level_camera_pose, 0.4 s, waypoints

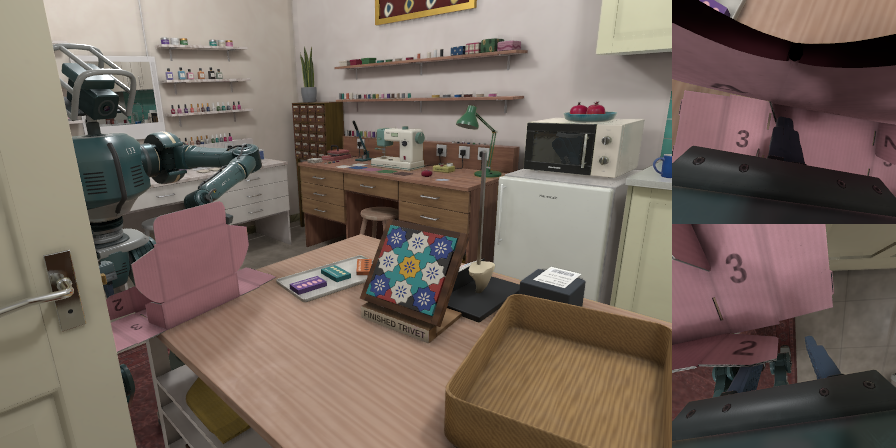R -636 527 1042, 9 99 -7, -62 0 -79, 58. L -341 479 1166, 29 92 -27, -66 -1 -75, 0. Base. Camera 557, -1 29 96, 100 4 0
R341632511509599493438500421058 L415620541529592473434499425000 B500500500

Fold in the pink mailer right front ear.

R348632503510599494438501421057 L415624542527593475434499425000
